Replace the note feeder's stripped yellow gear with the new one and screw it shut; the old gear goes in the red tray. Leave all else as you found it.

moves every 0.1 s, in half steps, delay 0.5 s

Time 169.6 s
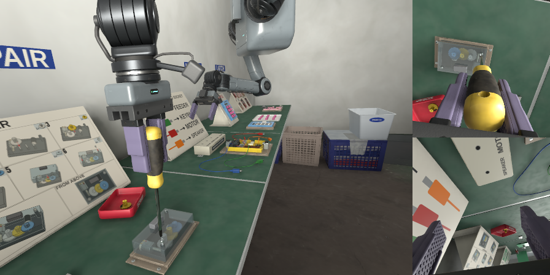C515 R489545495467579448584500446094e578519576 L471535334500600500468500405035e526428371

L502508500500474500500
L502514500500480500500e493498503
L500516500500502500500
L498510500500546500500
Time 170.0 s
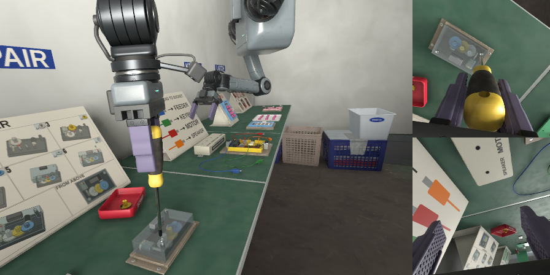C515 R489545495467579448584500446094e578519576 L471535334500600500496500400035e526428371

L500510500500590502500
L500510500498608502500
L500508500498612502500
L500508500498612500500
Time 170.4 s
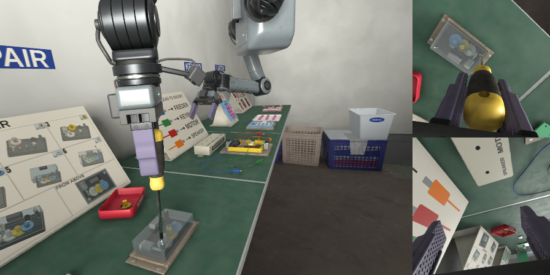C515 R489545495467579448584500446094e578519576 L472537334500600500509500400035e525428371

L500508500500612500500
L500508500500612500500
L500508502498612502500
L501508504498612502500
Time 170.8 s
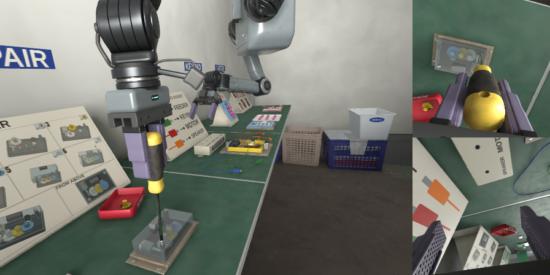C515 R489545495467579448584500446094e578519576 L472537333500600500455500411035e522425373

L499508504498614500500
L501508504500614500500
L501508504500612500500
L503508504500612500500
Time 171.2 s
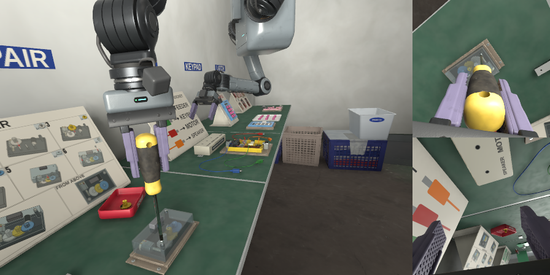C515 R489545495467579448584500446094e578519576 L471537333501600501403501475035e518421376

L503508504500612500500
L503508504500612500500e478502514
L505508503498612498500e489502506
L505508503498612498500e498502500
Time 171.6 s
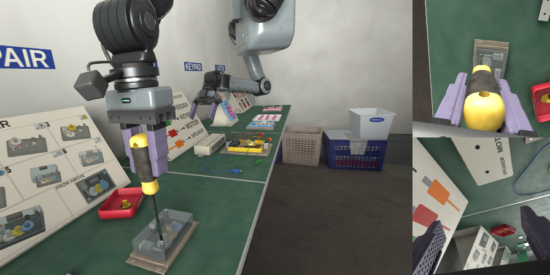C515 R488545495467579448584500446094e578519576 L471537333500600500418500557035e512418380

L504508501500612500500e498504500
L506508499500612500500e498504500
L504508499498612500500e500504498
L504508499498612500500e498504500
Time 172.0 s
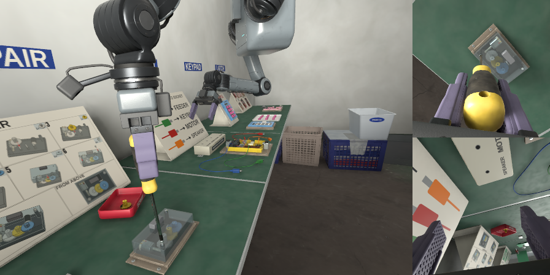C515 R488545495467579448584500446094e578519576 L470537333500600501488499599035e507416383

L504508497498612500500e494504503
L502508498496612501500e485504509
L502508498496612501500
L502508500498612500500
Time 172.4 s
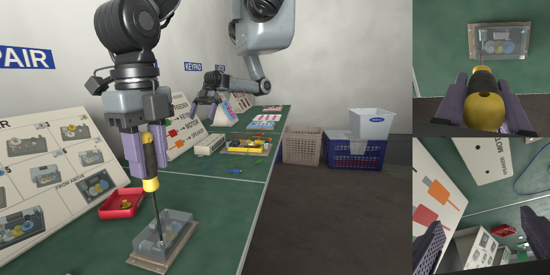C515 R489545495467579448584500446094e578519576 L471537334500600501567499574035e507416383

L500506500498606500500
L500498500498566500500
L500488500498514500500
L500488498498456500500
